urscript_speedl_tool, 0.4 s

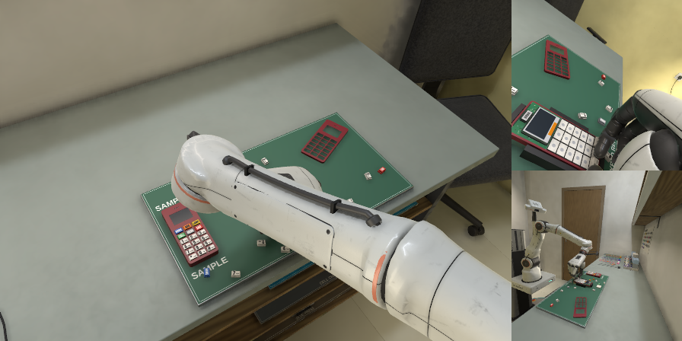R 85 657 413, 7 100 3, 90 -7 42, 3, tips 25 50 154, 26 85 157, 9 63 99, -14 56 89, -31 56 79. Base. Camera 688, 3 77 63, 100 -5 0

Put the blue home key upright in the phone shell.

speedl(in_tool([0.013, -0.015, -0.029, 0.00, 0.00, 0.00]), a=5)
rq_move(250)
set_thumb([0.000, 0.000, 0.000])
set_index([0.000, 0.000, 0.000])
set_middle([0.000, 0.000, 0.008])
set_ring([0.001, 0.002, 0.006])
set_little([-0.001, 0.000, 0.007])
set_base([0.000, 0.000, 0.000])
